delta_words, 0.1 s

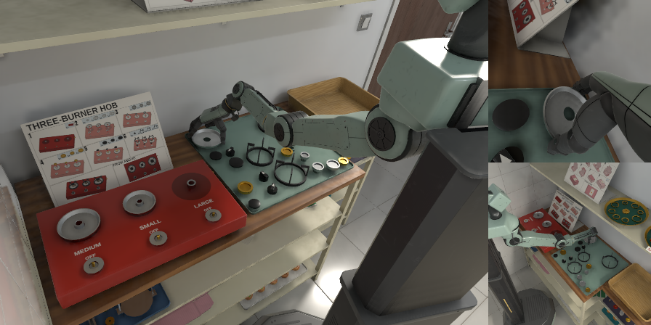R -67 882 1166, 1 100 0, -99 1 16, 115, tips 26 -1 149, 30 145 140, 4 143 148, -13 52 67. Base. Camera 909, 6 65 76, 100 -9 0

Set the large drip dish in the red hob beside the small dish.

R right 10 up 17 near 9 tipaway 0 close 5t499508501i500503498m501491503r500500500
